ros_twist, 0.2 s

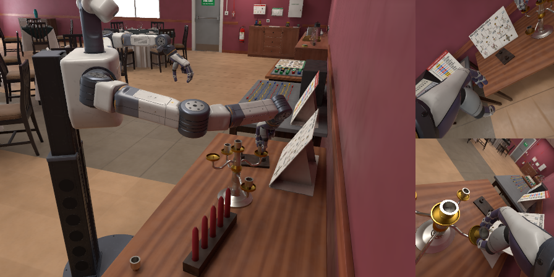R 673 -207 235, 0 0 -100, 7 100 0, 28, tips 15 25 124, 24 68 126, 7 68 125, -10 40 66, -21 39 60. L 430 400 373, 0 0 -100, -91 42 0, 55, tips 15 -12 125, 24 -82 125, 6 -82 126, -10 -40 66, -21 -39 59. Base. Camera 223 -1291 769, 19 90 -40, 98 -20 2

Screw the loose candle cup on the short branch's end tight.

right_twist: {linear: {x: 0.001, y: 0.003, z: 0.001}, angular: {x: 0.03, y: 0.00, z: -0.51}}
right_gripper: {position: 0.022}
right_thumb: {thumb_x: 0.001, thumb_y: 0.015, thumb_z: 0.000}
right_index: {index_x: 0.000, index_y: -0.010, index_z: 0.000}
right_middle: {middle_x: 0.000, middle_y: -0.007, middle_z: 0.000}
right_ring: {ring_x: 0.000, ring_y: 0.000, ring_z: 0.000}
right_little: {little_x: 0.000, little_y: 0.000, little_z: 0.000}
left_twist: {linear: {x: 0.000, y: 0.000, z: 0.000}, angular: {x: 0.00, y: 0.00, z: 0.00}}
left_gripper: {position: 0.055}
left_thumb: {thumb_x: 0.000, thumb_y: 0.000, thumb_z: 0.000}
left_index: {index_x: 0.000, index_y: 0.000, index_z: 0.000}
left_middle: {middle_x: 0.000, middle_y: 0.000, middle_z: 0.000}
left_ring: {ring_x: 0.000, ring_y: 0.000, ring_z: 0.000}
left_little: {little_x: 0.000, little_y: 0.000, little_z: 0.000}
cmd_vel: {linear: {x: 0.000, y: 0.000}, angular: {z: 0.00}}
